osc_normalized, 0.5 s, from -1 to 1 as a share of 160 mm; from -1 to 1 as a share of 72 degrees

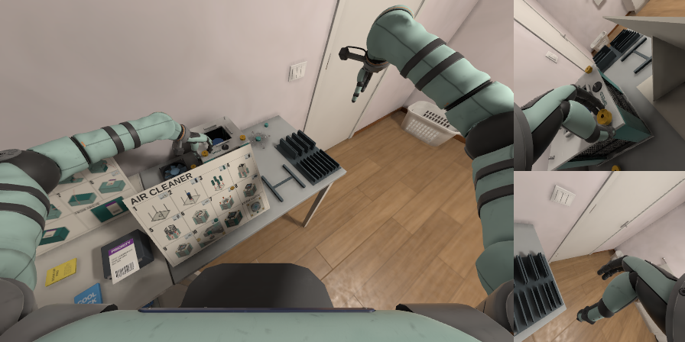R 619 -321 407, -3 0 -100, 84 -54 -3, 69, tips 12 -2 104, 18 80 105, 3 80 105. L 561 209 190, -1 2 -100, -67 74 2, 34, tips 13 -16 104, 17 -62 105, 3 -62 105. Base. Head 0 52. Camera 78 1 705, 61 0 -79, 0 -100 0

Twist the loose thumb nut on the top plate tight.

[0.001, -0.002, -0.001, 0.000, 0.000, 0.000, -0.70, 0.000, 0.000, 0.000, 0.000, 0.000, 0.000, 0.000, 0.000, 0.000, -0.001, -0.012, -0.002, -0.003, -0.002, 0.689, 0.16, 0.000, 0.000, 0.000, 0.000, 0.000, 0.000, 0.000, 0.000, 0.000, 0.000, 0.000, 0.000, 0.000, 0.000]
